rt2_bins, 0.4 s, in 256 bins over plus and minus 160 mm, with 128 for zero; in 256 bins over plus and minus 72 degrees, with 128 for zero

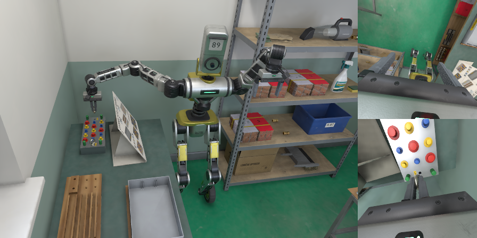R -109 -700 145, 0 0 -100, -1 -100 0, 8. L 435 160 518, 0 0 -100, 0 -100 0, 110. Base. Camera 1464 -526 1109, -81 21 -56, 20 98 7

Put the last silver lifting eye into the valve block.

0 128 128 128 128 128 128 255 128 128 128 128 128 128 0 110 128 128
